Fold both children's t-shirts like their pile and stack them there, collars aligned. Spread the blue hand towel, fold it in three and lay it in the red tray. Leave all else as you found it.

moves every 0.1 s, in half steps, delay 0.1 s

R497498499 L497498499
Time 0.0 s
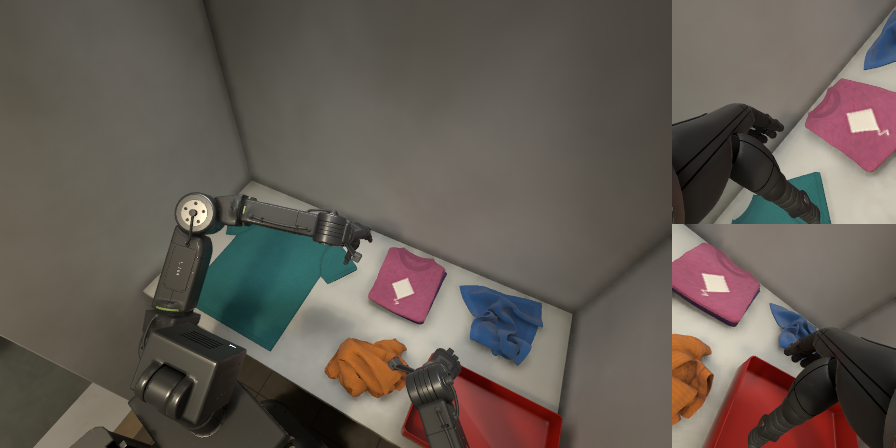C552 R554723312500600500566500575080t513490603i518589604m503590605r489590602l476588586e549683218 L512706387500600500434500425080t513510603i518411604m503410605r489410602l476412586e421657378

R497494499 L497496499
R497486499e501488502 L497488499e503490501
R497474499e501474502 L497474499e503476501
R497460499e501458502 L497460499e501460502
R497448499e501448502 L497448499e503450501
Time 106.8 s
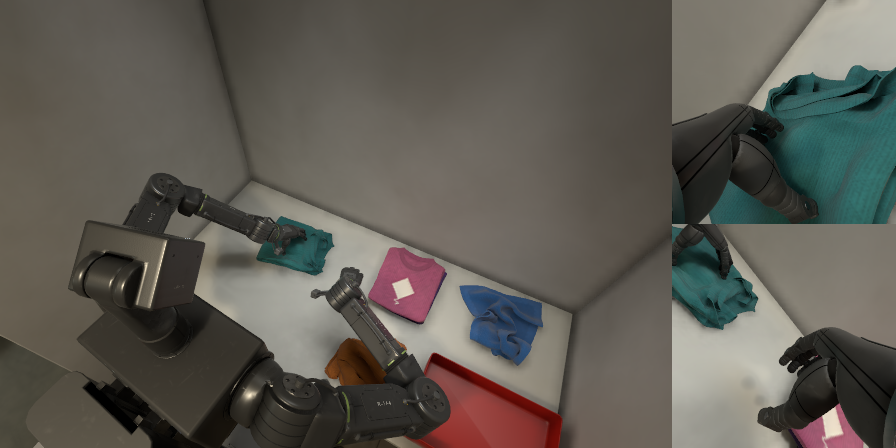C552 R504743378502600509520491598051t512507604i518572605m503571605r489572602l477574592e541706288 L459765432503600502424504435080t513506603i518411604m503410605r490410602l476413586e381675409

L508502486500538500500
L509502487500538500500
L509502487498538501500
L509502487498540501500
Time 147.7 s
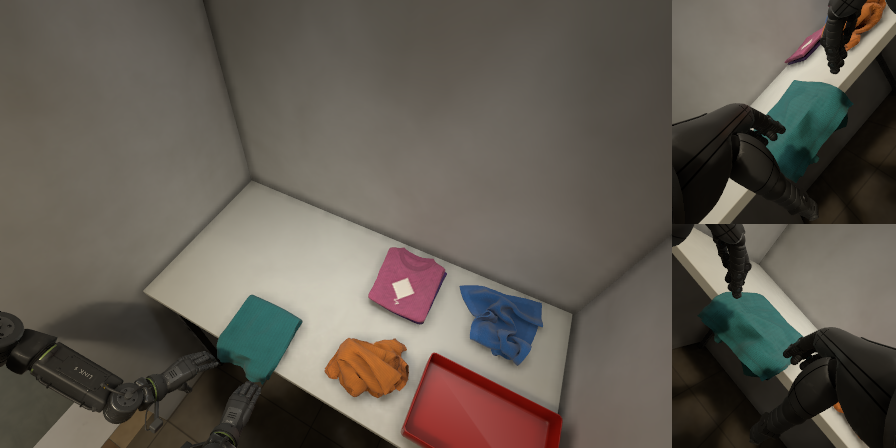C552 R436755300506595530519469593079t512493604i517585605m503585605r489586603l477584588e479722206 L406755317521595522434531432079t513507604i518415606m503415605r489414602l476416588e319681313

R495518503527502495500m500502500 L485518510521500480500
R494524506536502494500t500498500m500502500r500502500 L481524514527500476500t500502499i500497499m500497500r500498500l500497498
R496528509542502492500i500501500m500502500l500503498 L482528516530500472500t500501500
R499530513542500492500 L484530520531500471500t500501500i500496499r500498500l500498499
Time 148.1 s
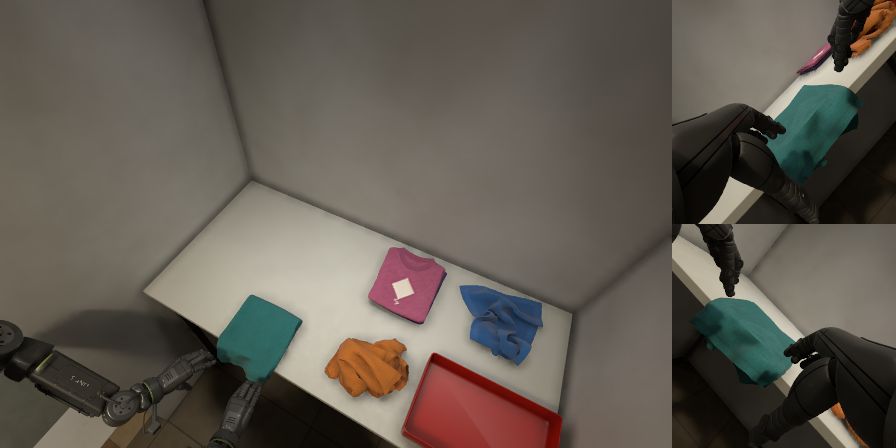C552 R436758301510589545518454587080t512491604i517588605m503587605r489588603l477584588e476725202 L403758320532589533438546436080t513509603i518415605m503412605r489412602l477415587e317685311

R502530518541500491500t500499500i500501500m500502500r500501500 L490530522531500471500m500499500
R504532521540500492500r500501500l499504498e464522492 L498530523530500472500i500498499
R508532524537500491500 L503532524528500473500t500501500e520554483
R509532525537500491500 L507532526526500474500e521560477
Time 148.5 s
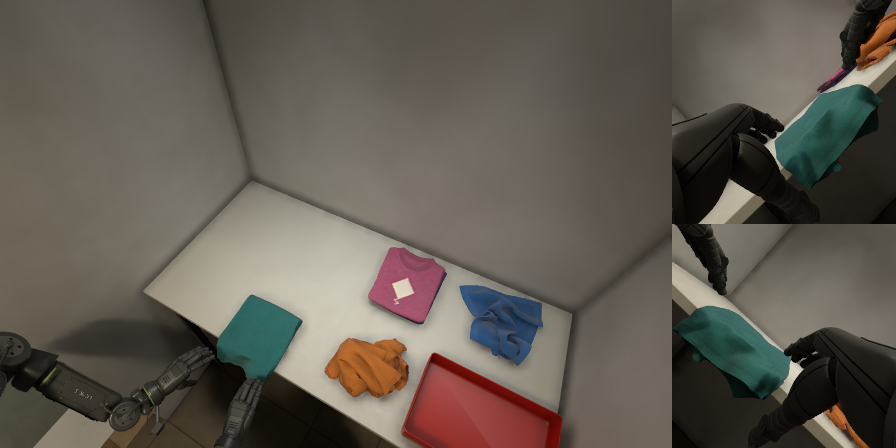C552 R436763305514575565516434573080t512490603i517588604m503589605r489590602l477586587e469730198 L402763325546575548448567446080t513510603i518412604m503411605r489410602l477412586e317694307

R515532531535500492500i500501500 L515532531526500474500e525564472
R518530536533500493500 L520530535525500475500e531564471
R520524535529498494500 L521526534521500480500e531556474
R516518530521498496500 L518520529515500486500e526544477
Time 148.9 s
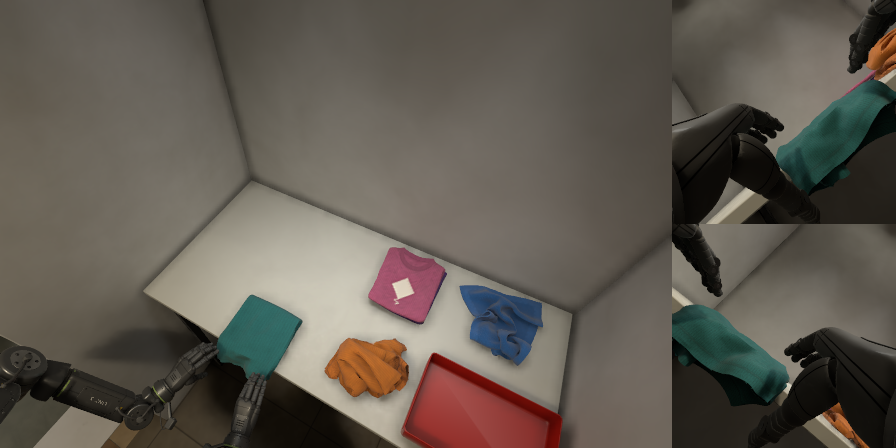C552 R439768312517559579513420558080t512490603i517589604m503590605r489590602l476588586e464732202 L405768331557559558459581458080t513511603i518411604m503411605r489410602l477412586e321704303

R512510519 L511512517509500492500e515528483
R504504507506500499500 L504504507
hold
L501498497
